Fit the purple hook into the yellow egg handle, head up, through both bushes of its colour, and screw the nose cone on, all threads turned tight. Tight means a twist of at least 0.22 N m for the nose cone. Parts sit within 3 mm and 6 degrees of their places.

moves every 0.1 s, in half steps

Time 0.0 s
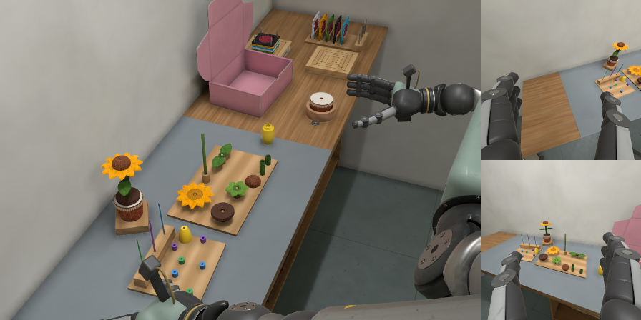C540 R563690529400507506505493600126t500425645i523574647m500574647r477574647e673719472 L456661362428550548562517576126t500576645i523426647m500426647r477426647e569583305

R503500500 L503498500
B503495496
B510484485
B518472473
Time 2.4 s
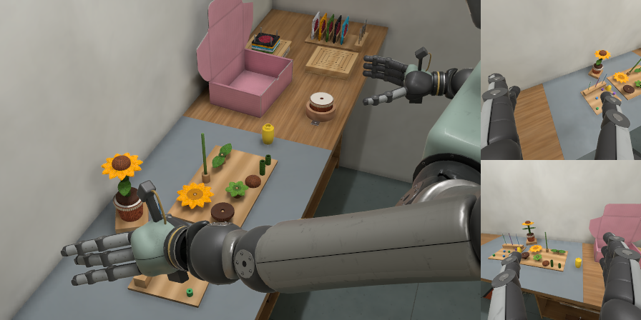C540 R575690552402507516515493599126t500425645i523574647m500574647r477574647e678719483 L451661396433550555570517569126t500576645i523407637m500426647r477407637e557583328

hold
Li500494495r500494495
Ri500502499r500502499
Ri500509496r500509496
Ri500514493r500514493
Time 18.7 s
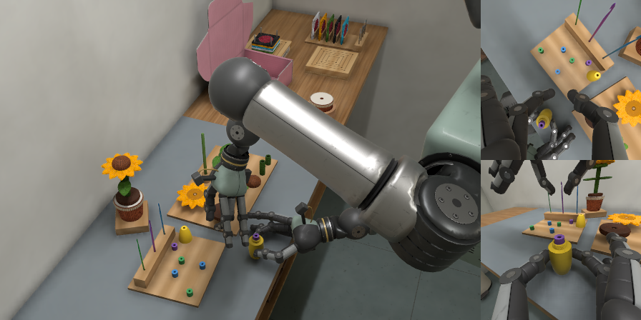C540 R505754476402517487487499599029t500476644i523578645m500522646r477578645e647728463 L476731475470592474449507586020t500520645i523397629m500483646r477400632e497619436

L403470492501484499500t500496499i500501501m500507498r500497497
L403472492500484497500t500499500i500500499m500500501r500498498
L404474491500484497500t500498499i500501500m500503499r500499499
L410476491501484499500t500500501i500501500m500497501
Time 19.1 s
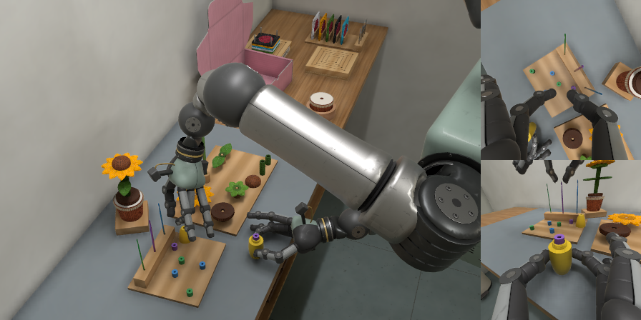C540 R505755476402517487487499599029t500476644i523578645m500522646r477578645e646728463 L455725473476593471439508579016t500519644i523401632m500485646r477398629e495619434

L424482494503486500500i500498498
L442490497500490500500i500498498
L463498496500494500500
L482502498
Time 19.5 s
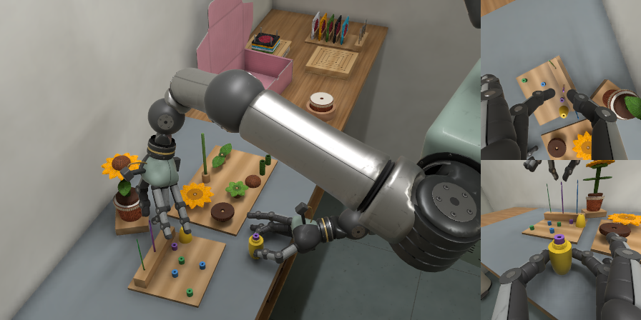C540 R505755476402517487487499599028t500476644i523578645m500522646r477578645e647728463 L443724473478593471434508574018t500519645i523403634m500483646r477398629e495624436

Li500498498
L501500499
hold
hold
L503504500
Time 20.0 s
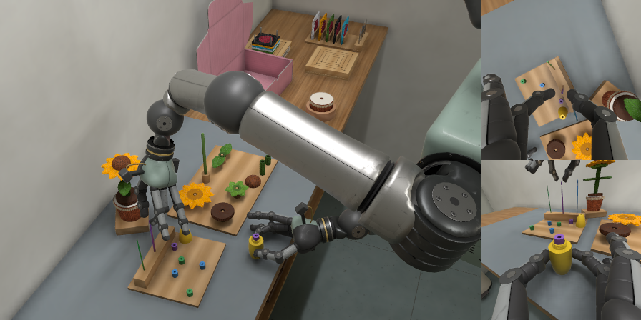C540 R505755476402517487487499599028t500476644i523578645m500522646r477578645e647728463 L443724472478593471434508574018t500519645i523404635m500483646r477398629e495624436

L501512501t500498499i500493494m500501500
L503526503499500501500t500497499m500503499
L501538501t500493497i500496496m500509497r500503503e498540513
L503546500t500499500i500496496m500500501r500499500e496544507
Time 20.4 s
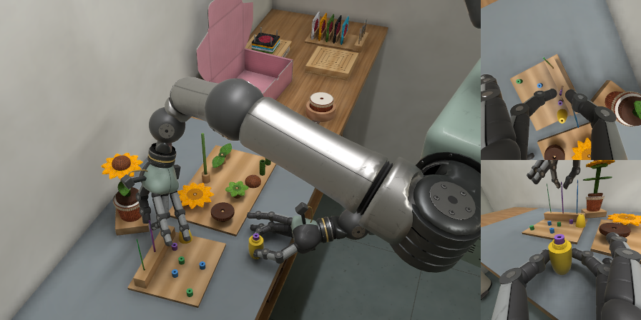C540 R505754476402517487487499599028t500476644i523578645m500522646r477578645e647728463 L443731473478593470434508574010t500515644i523401632m500488645r477398630e495629438

L501546499t500496499i500498498m500505499r500501501
L501534499t500502501i500496496m500497502r500499499
L501516499
L501506499t500502501m500497501r500498498
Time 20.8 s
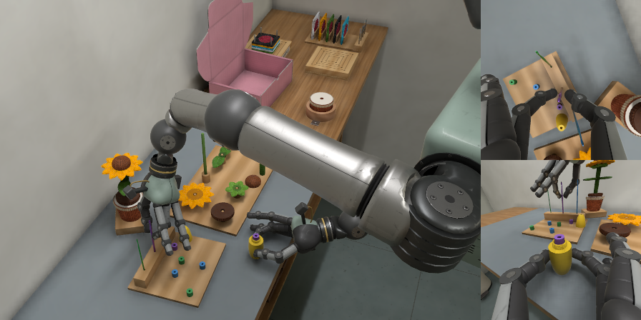C540 R505754476402517487487499599028t500476644i523578645m500522646r477578645e647728463 L443737473478593470434508574012t500516644i523402633m500486647r477399631e494635439

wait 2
Li500496496
Lt500499500i500495496m500502500r500498498
Lt500495500m500505500
hold
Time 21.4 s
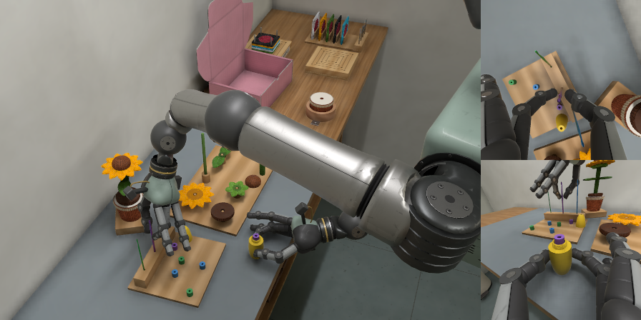C540 R505754476402517487487499599028t500476644i523578645m500522646r477578645e647728463 L443737473477593470434508574009t500515645i523400631m500488647r477400631e494635439

Lt500495500m500505500
Lt500495500m500505500
Lt500495500m500505500
Lt500499500m500502499
Lt500497498i500500499m500506496r500499499
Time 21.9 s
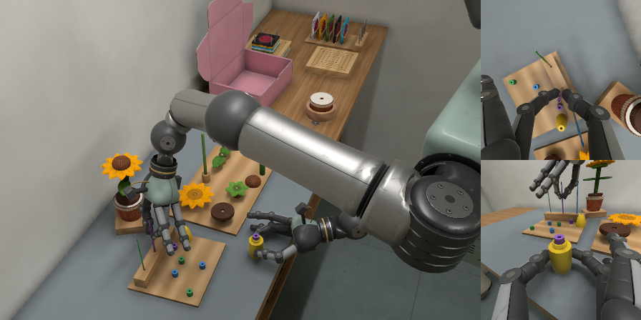C540 R505754476402517487487499599028t500476644i523578645m500522646r477578645e647728463 L443737473477593470434508574002t500510645i523398630m500491648r477400631e494635439

Lt500494497i500503503m500511494r500502502
Lt500493496i500507506m500512494r500506504
L501496499t500493497i500507506m500511496r500507505
L501490499i500507506r500507505
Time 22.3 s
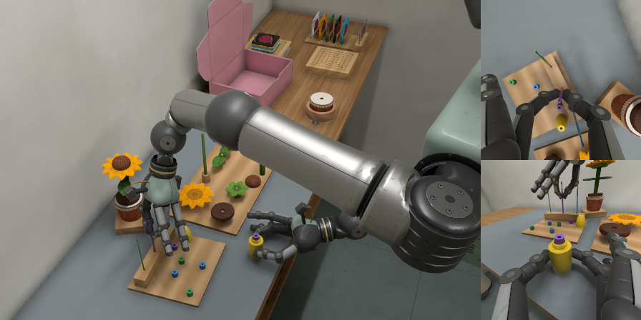C540 R505754476402517487487499599028t500476644i523578645m500522646r477578645e647728463 L443737473477593470434508574000t500510644i523404635m500492646r477405636e494635439

L501482499i500506504r500507504
L503470500i500504503r500507504
L503458500r500507504
L503452497r500507504
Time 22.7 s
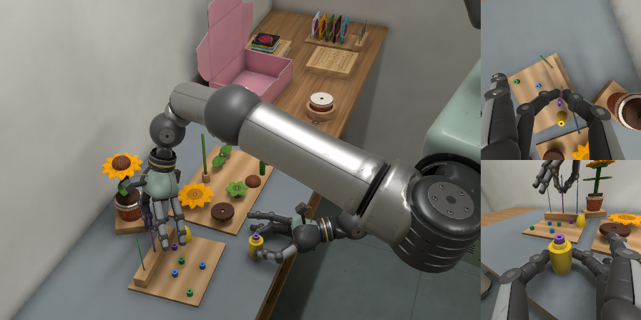C540 R505754476402517487487499599028t500476644i523578645m500522646r477578645e647728463 L443732473477593470434508574000t500510644i523412641m500492646r477413640e494631438

L504456499500504500500r500507504
L507466502501512499500i500501500r500507504
L511482503501520499500
L513494502503528497500
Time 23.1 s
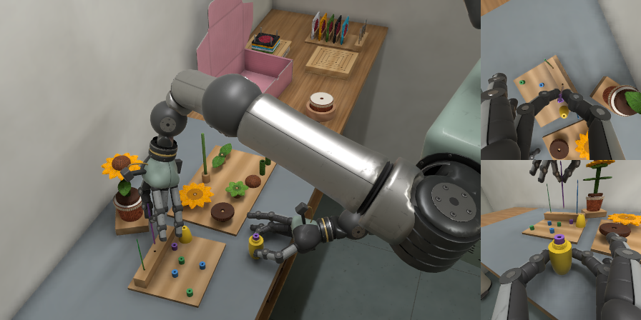C540 R505754476402517487487499599028t500476644i523578645m500522646r477578645e647728463 L444725474476593473440508580000t500510644i523412641m500492646r477421645e494625434

L517502503503532497500i500504502e485488473
L517504503501534499500i500506503e483498470
L515504505501536499500e483502470
L515506505501534499500i500505502
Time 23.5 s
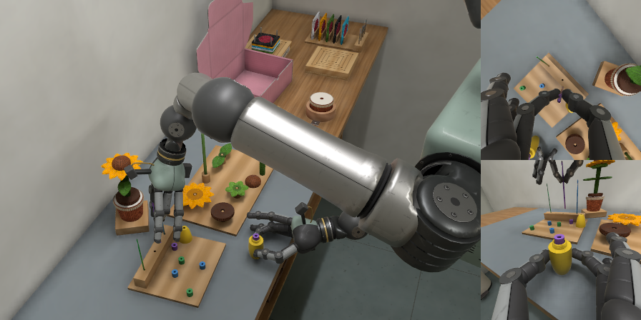C540 R505755476402517487487499599028t500476644i523578645m500522646r477578645e646728463 L447726475471594481462508592000t500510644i523417643m500492646r477422645e490623427

L515504505501534499500i500504502
L517504503501534501500i500504502e489498477
L517504503501534501500e485506473
L515506505500536503500e488504476
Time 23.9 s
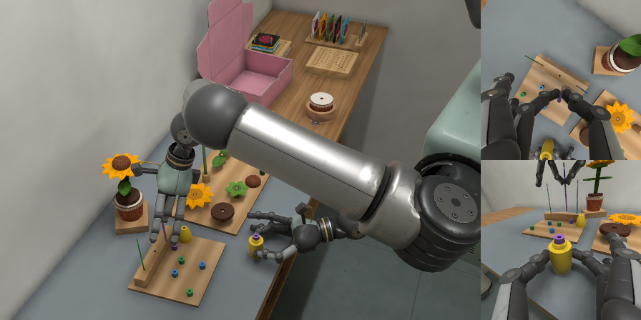C540 R505754476402517487487499599028t500476644i523578645m500522646r477578645e647728463 L450727476467594489487507599000t500510644i523421645m500492646r477422645e488622422

L515506505500534503500e489506480
L515506505500530503500e487516477
L513510505500526503500e485524478
L507510502500516503500e489522485
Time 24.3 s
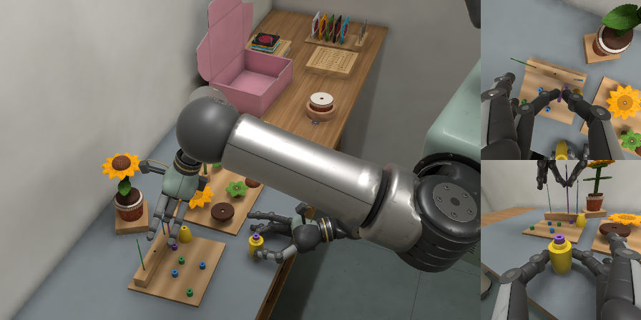C540 R505754476402517487487499599028t500476644i523578645m500522646r477578645e646728463 L453729477464593497510507599000t500510644i523422645m500492646r477422645e485624417

L504510499500508500500e493518493
L504506499500504500500e496514498
hold
hold
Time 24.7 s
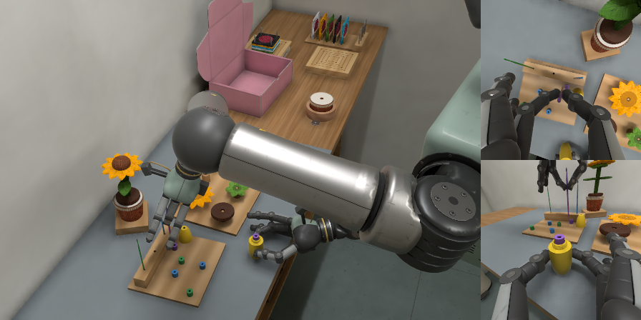C540 R505755476402517487487499599028t500476644i523578645m500522646r477578645e646728463 L453731477463593498514508599000t500510644i523422645m500492646r477422645e484627415

hold
L503500506
L504504510499500501500
L507506513496500501500
L507506513
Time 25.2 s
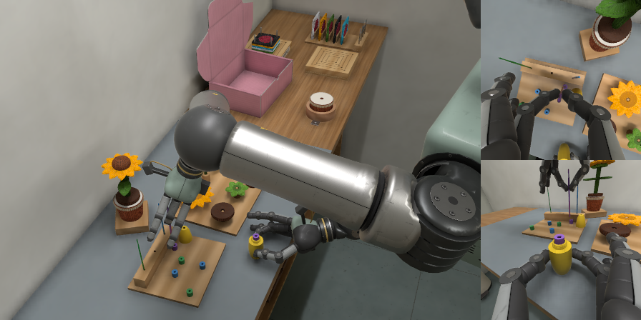C540 R505755476402517487487499599028t500476644i523578645m500522646r477578645e646728463 L453732479463593497514509599000t500510644i523422645m500492646r477422645e485627418

L505506509
L504508504499500501500
L501508501
L501508499
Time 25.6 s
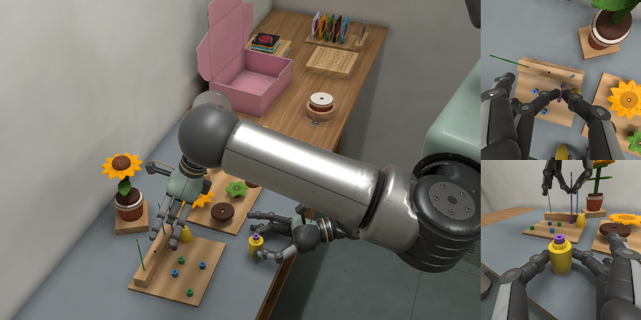C540 R505755476402517487487499599028t500476644i523578645m500522646r477578645e646728463 L454734480463593496514510598000t500510644i523422645m500492646r477422645e486629421

L501506499
L503506500
L503504500
L503502500
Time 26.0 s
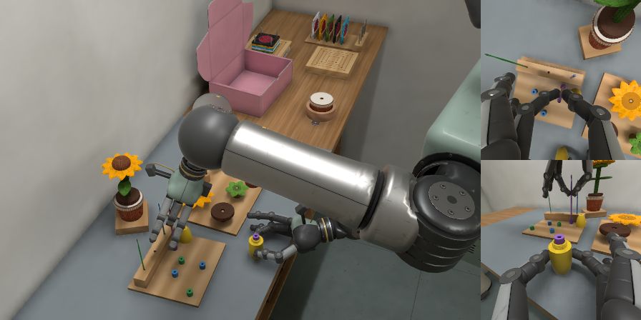C540 R505754476402517487487499599028t500476644i523578645m500522646r477578645e646728463 L454735480462593496514510599000t500510644i523422645m500492646r477422645e486630421

L501502499
hold
hold
L503494500
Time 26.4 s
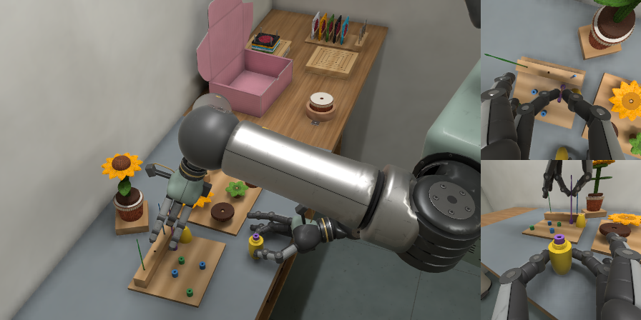C540 R505755476402517487487499599028t500476644i523578645m500522646r477578645e646728463 L454735480462593496514510599000t500510644i523422645m500492646r477422645e486630421

L504486499
L511476498500504500500
L523468498500510500500
L541464494500516497500
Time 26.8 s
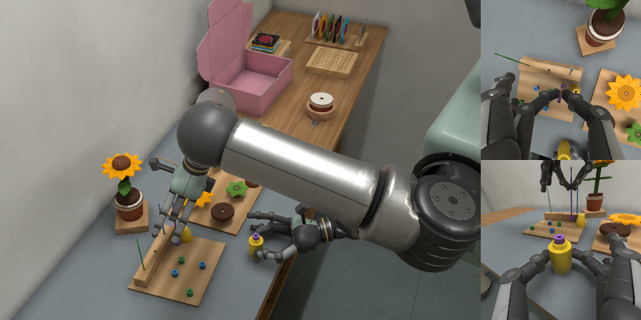C540 R505755476402517487487499599028t500476644i523578645m500522646r477578645e647728463 L457730480463593498519510598000t500510644i523422645m500492646r477422645e486627419

L558464492500522497500
L572468493499528499500
L578472493500532500500
L582474492500534500500
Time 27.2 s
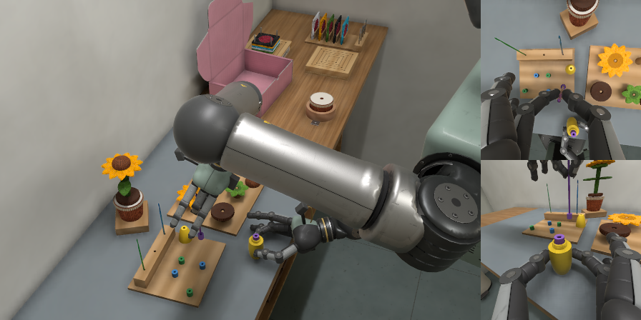C540 R505755476402517487487499599028t500476644i523578645m500522646r477578645e646728463 L473724479464593506539510591000t500510644i523422645m500492646r477422645e485620413

L584474490500534497500e505470482
L585474492499534499500
L585476492500534500500
L581478493501532501500
